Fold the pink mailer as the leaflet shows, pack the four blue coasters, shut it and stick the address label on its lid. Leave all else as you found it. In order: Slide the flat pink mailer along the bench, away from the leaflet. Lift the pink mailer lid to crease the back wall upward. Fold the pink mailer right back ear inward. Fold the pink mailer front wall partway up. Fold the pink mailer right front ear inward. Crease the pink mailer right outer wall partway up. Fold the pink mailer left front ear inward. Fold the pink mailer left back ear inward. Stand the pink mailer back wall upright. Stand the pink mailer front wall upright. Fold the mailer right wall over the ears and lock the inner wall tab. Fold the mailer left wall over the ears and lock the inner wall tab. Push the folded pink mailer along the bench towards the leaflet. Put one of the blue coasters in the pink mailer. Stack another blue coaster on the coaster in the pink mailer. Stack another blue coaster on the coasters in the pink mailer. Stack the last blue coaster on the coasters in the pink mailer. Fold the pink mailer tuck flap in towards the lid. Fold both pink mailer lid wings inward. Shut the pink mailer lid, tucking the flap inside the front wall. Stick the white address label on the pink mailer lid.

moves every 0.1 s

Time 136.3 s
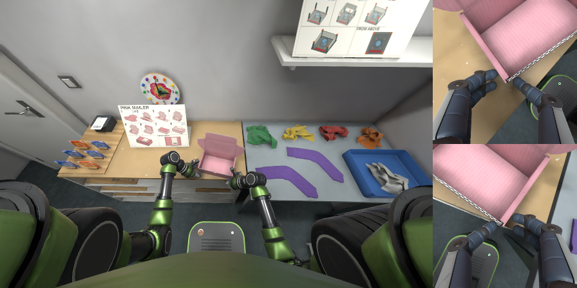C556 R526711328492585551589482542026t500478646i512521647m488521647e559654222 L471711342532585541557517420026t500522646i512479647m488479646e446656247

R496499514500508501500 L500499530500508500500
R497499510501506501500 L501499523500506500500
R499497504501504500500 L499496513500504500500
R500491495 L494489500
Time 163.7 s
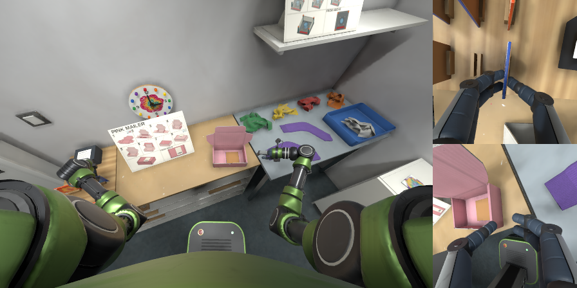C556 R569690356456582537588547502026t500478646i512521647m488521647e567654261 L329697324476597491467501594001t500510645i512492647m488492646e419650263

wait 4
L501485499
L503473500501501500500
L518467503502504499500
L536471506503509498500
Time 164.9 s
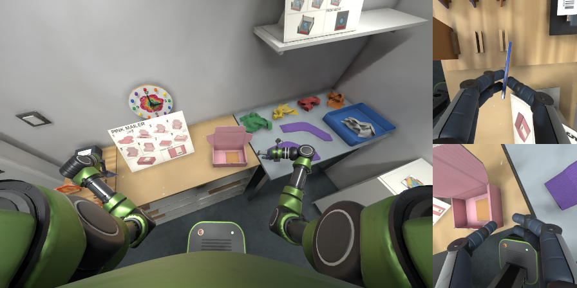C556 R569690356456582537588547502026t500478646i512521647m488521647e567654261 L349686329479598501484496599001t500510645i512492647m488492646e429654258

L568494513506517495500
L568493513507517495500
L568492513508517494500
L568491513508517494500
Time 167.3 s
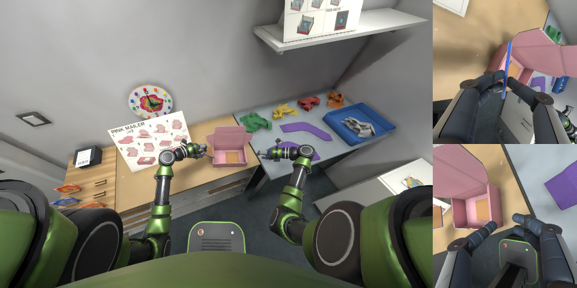C556 R569691356456582537588547502026t500478646i512521647m488521647e566654261 L486680356549578539569438538000t500510645i512492647m488492646e445656242

L565518512508519495500
L565520511508518496500
L564523511507518496500
L561524510507518496500
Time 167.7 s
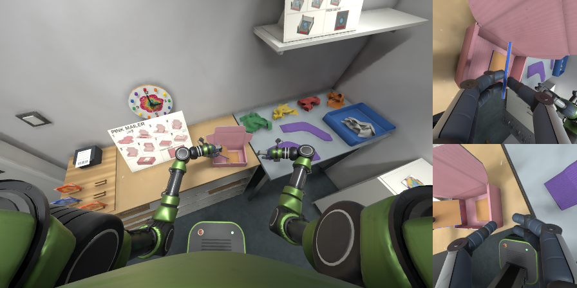C556 R569691356456582537588547502026t500478646i512521647m488521647e566654261 L505686359559573535571433520000t500510645i512492647m488492646e447656253

L552522508506516497500
L541518506504512498500
L525511504503507499500
hold
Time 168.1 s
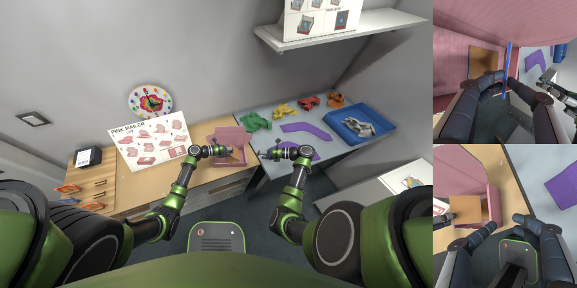C556 R569691356456582537588547502026t500478646i512521647m488521647e566654261 L522693362567569528571430503000t500510645i512492647m488492646e450654263

hold
hold
L499499499
hold
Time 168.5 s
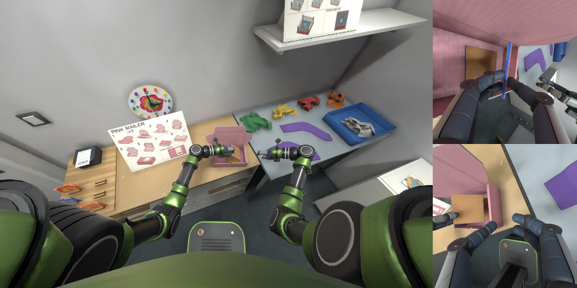C556 R569691356456582537588547502026t500478646i512521647m488521647e566654261 L524694362567568528571430502000t500510645i512492647m488492646e451654264

hold
hold
L498500499
hold
Lt500485493i500515493m500512495
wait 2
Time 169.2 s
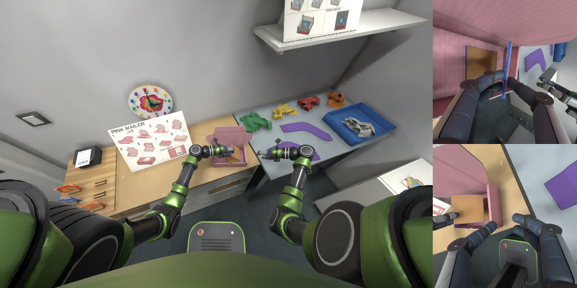C556 R569691356456582537588547502026t500478646i512521647m488521647e566654261 L524694362567568528571430502000t500510645i512492647m488492646e451654264

L499508499
L499516499
L499523499
L499523500
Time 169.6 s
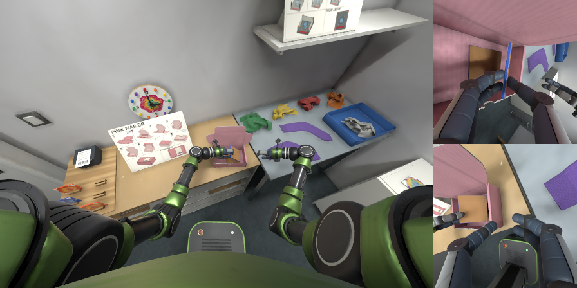C556 R569691356456582537588547502026t500478646i512521647m488521647e566654261 L524699362567568528571430502000t500510645i512493647m488492646e451654265

L499517499
hold
hold
L500499499
hold
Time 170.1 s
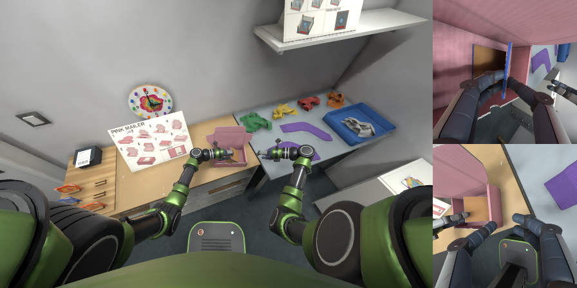C556 R569691356456582537588547502026t500478646i512521647m488521647e566654261 L524703362567568528571430502001t500510645i512493647m488492646e451654266

hold
hold
L496507499499500507500t500489495i500511495m500509496
L493515499499500514500t500496499i500504499m500503499
L490520499499500520500t500501500i500499500m500499500
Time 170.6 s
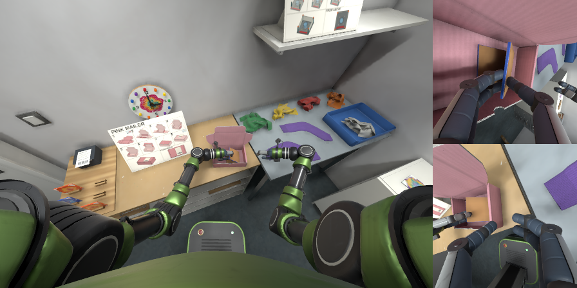C556 R569691356456582537588547502026t500478646i512521647m488521647e566654261 L523706362561574527577436502002t500510645i512491648m488491647e452653266

L488520499500500522500t500502500i500498500m500498500
L484513499500500522500t500504500i500499499m500497500
L479502498500500521500t500504500i500499499m500496500
L478483496499498520500t500511500i500490498m500489500
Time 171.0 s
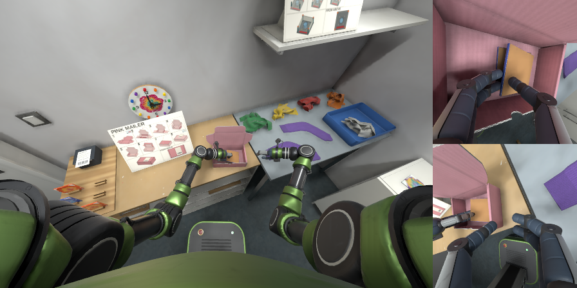C556 R569691356456582537588547502026t500478646i512521647m488521647e566654261 L518710362543586527589454502010t500514645i512487648m488488647e452654266

L477466493498496517500t500512500i500489498m500488499
L470456488497490513500t500507500i500492499m500492499
L461455482497486508500t500501500i500497500m500498500
L451458478496482504500
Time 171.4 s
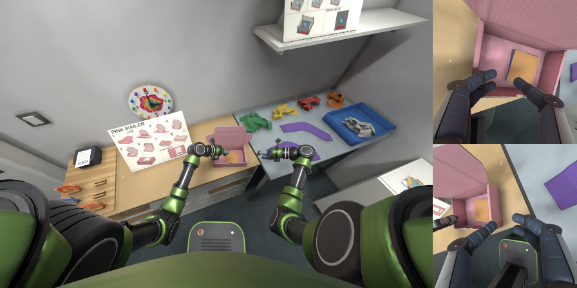C556 R569691356455582537588547502026t500478646i512521647m488521647e566654261 L506697358525593528595471513028t500523645i512478647m488478646e450655259

L445462476496481502500i500501500
L442467476496480502500
L440472476496480502500
L438477476497481503500
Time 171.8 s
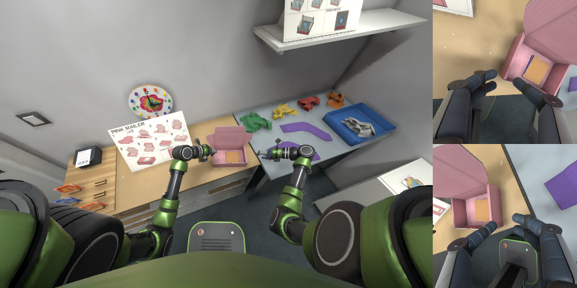C556 R569691356456582537588547502026t500478646i512521647m488521647e566654261 L487686351517594528590473536026t500522645i512479647m488479647e446656247

L436481477497481503500
L435485477497482503500
L434487477496482503500
L434490477496482503500
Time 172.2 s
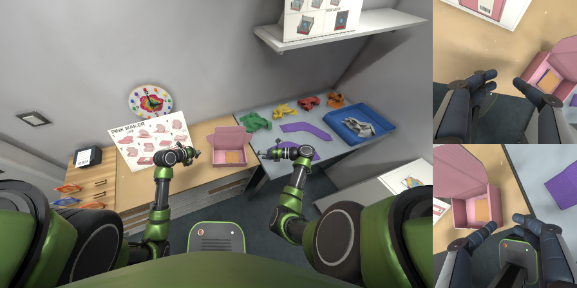C556 R569691356456582537588547502026t500478646i512521647m488521647e566654261 L465681344508596528581478555026t500522645i512479647m488479647e445656237

L433492478496482503500
L433494479497483503500
L433496479497483503500
L433498479497484503500
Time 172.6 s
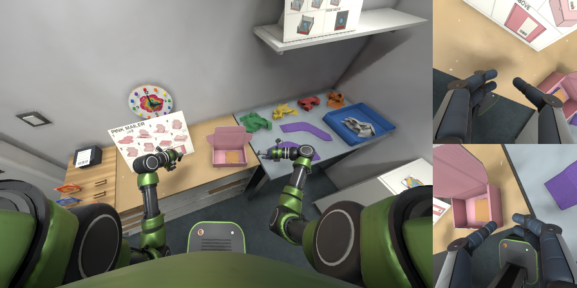C556 R569691356456582537588547502026t500478646i512521647m488521647e566654261 L443678337500597525568482571026t500522645i512479647m488479647e448655231

L432499479497484503500
L432500479497484503500
L432501480497484503500
L432502480497484503500
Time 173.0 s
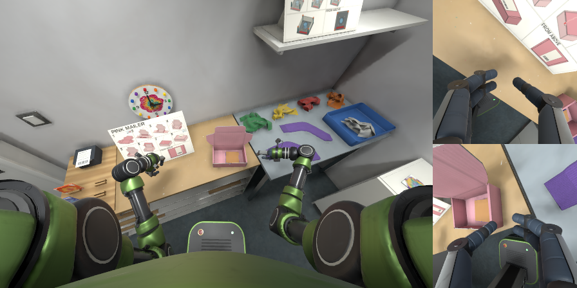C556 R569691356456582537588547502026t500478646i512521647m488521647e566654261 L420678330493598521555486583026t500522645i512479647m488479647e452655231

L431503480497484502500
L431503480497485502500
L431504480497485502500
L431504481497485503500
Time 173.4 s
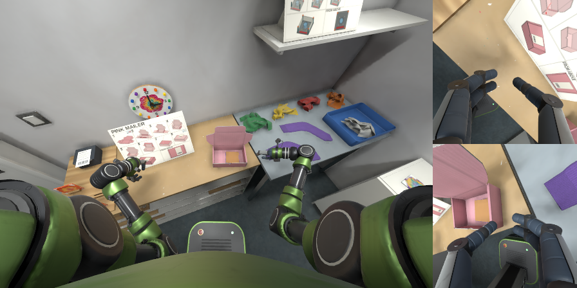C556 R569691356456582537588547502026t500478646i512521647m488521647e567654261 L398679323488598516539490591026t500522645i512479647m488479647e452656237

L431505480498485503500
L431504481498485503500
L431504480498486503500
L432504481497486503500
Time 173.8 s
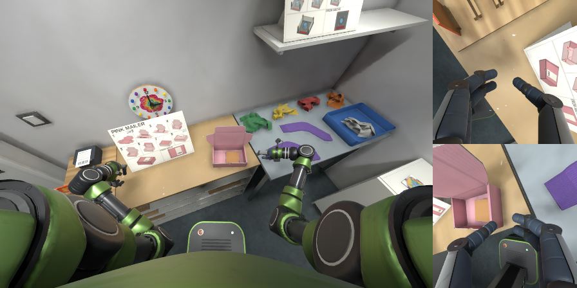C556 R569691356456582537588547502026t500478646i512521647m488521647e567654261 L375681317483598511523493597026t500522645i512479647m488479647e446656244

L432504480497486503500
L432503480498485502500
L432502480498485502500
L432502480498485502500
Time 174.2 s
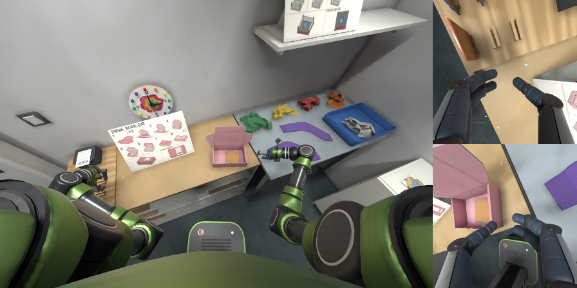C556 R569691356456582537588547502026t500478646i512521647m488521647e567654261 L355682312481598506509495600026t500522645i512479647m488479647e436655251

L433501480498486503500
L433501480498486503500
L433500480498486503500
L433499479498485502500
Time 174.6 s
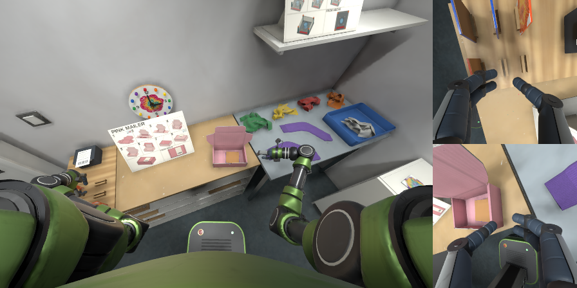C556 R569690356456582537588547502026t500478646i512521647m488521647e567654261 L329683304478597500490498600026t500522645i512479647m488479647e422653255

L433498479498485502500
L433496479498485502500
L435495480499486503500
L444494482499488502500
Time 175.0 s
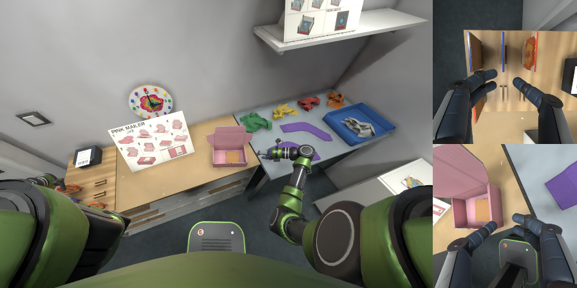C556 R569690356456582537588547502026t500478646i512521647m488521647e567654261 L307682298477597494474500596026t500522645i512479647m488479647e407647258

L457495486499491502500
L474496491
hold
L498498498500499501500
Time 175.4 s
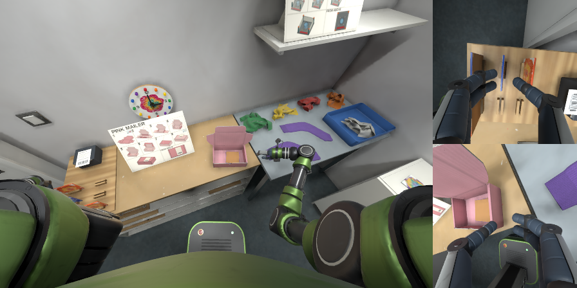C556 R570690356456582537588547502026t500478646i512521647m488521647e567654261 L298681295476597491468500595026t500522645i512479647m488479647e399642259

hold
hold
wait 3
L502498499
hold
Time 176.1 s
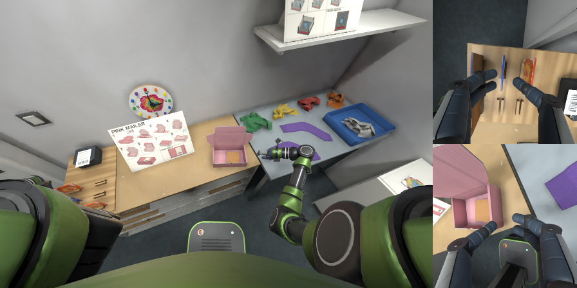C556 R569690356456582537588547502026t500478646i512521647m488521647e567654261 L298681295476597491467500595026t500522645i512479647m488479647e399642259

hold
hold
L505510499
L509521499
L511532499
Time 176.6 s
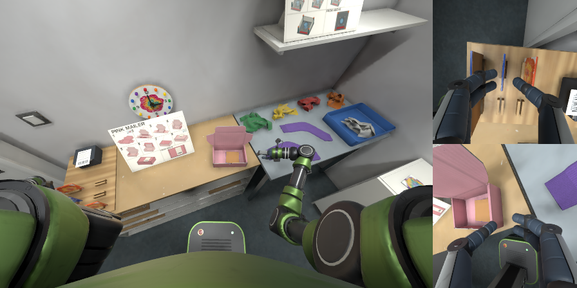C556 R569690356456582537588547502026t500478646i512521647m488521647e567654261 L299684295476597491467500594026t500522645i512479647m488479647e400643258

L510534499
L507532499
L505527499
L502517499
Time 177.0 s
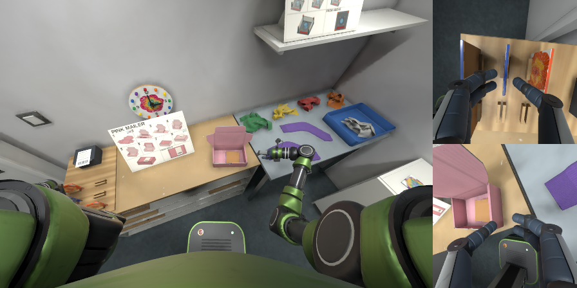C556 R569690356456582537588547502026t500478646i512521647m488521647e567654261 L302695295476597491467500594026t500522645i512479647m488479647e403645258

hold
L501502499
hold
hold
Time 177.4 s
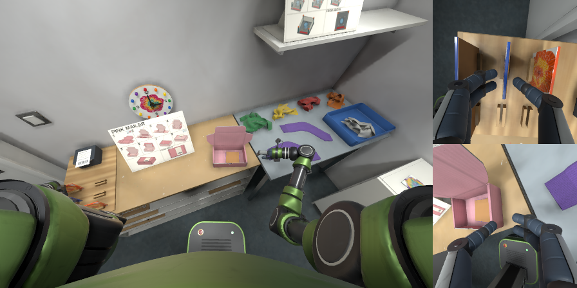C556 R569690356456582537588547502026t500478646i512521647m488521647e567654261 L302697295476597491467500595026t500522645i512479647m488479647e404645258

hold
Lt500495500i500505500m500505500
hold
Lt500495500i500505500m500505500
Lt500495500i500505500m500505500
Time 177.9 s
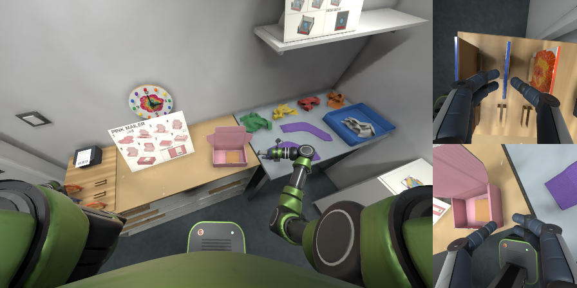C556 R569690356456582537588547502026t500478646i512521647m488521647e567654261 L302697295476597491467500595017t500518645i512483647m488483647e404645258

Lt500495500i500505500m500505500
Lt500495500i500505500m500505500
Lt500495500i500505500m500506500
Lt500495500i500505500m500506500
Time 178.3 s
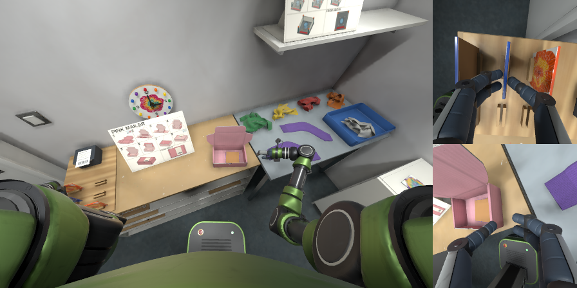C556 R569690356456582537588547502026t500478646i512521647m488521647e567654261 L302697295476597491467500595006t500512645i512489647m488489647e404645258

Lt500495500i500505500m500506500
Lt500499500i500501500m500501500
Lt500494497i500505497m500505497
Lt500488494i500509495m500510495
Lt500484491i500513494m500513493
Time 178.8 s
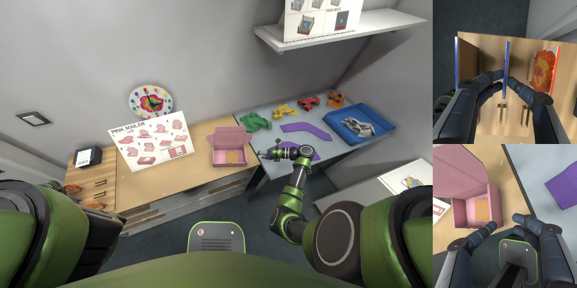C556 R569690356456582537588547502026t500478646i512521647m488521647e567654261 L302697295476597491467500595002t500510645i512491646m488491647e404645258

Lt500485492i500512495m500512494
Lm500513495
Lt500486493i500512495m500513495
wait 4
L501484499
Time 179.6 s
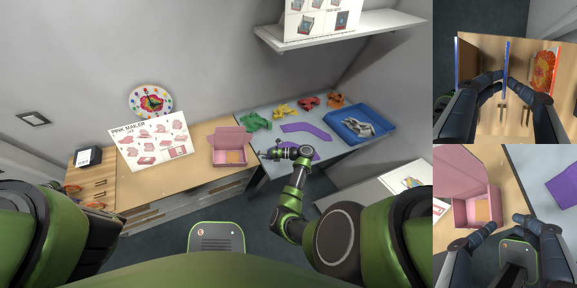C556 R569690356456582537588547502026t500478646i512521647m488521647e567654261 L302697295476597491467500595001t500509645i512491646m488492647e404645258

L504471500501501500500
L519465505503505500500
L538470510505510499500
L555480515507514498500
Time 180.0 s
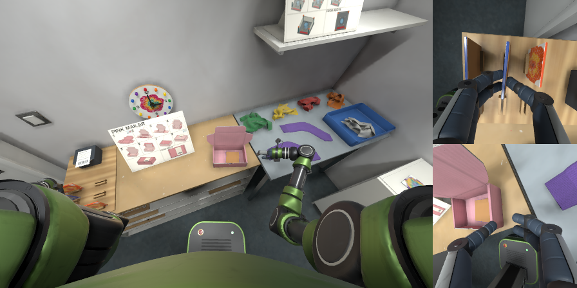C556 R570690356456582537588547502026t500478646i512521647m488521647e567654261 L307688296476597495472498596000t500509644i512491646m488492647e407647257

L564486518508517497500
L568491520509517496500
L569493521509518496500
L569494522510517496500
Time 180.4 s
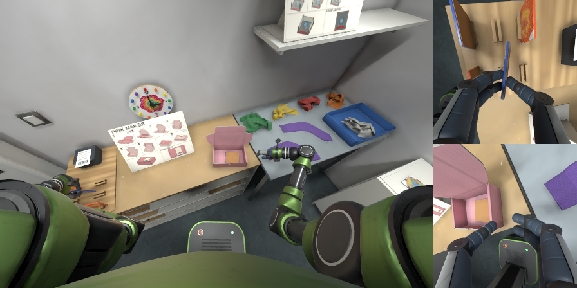C556 R569690356456582537588547502026t500478646i512521647m488521647e567654261 L328684303479597508490490599000t500509644i512491646m488492647e421652254

L569494523510517495500
L568493523509516495500
L568493524509516495500
L568493524509516495500
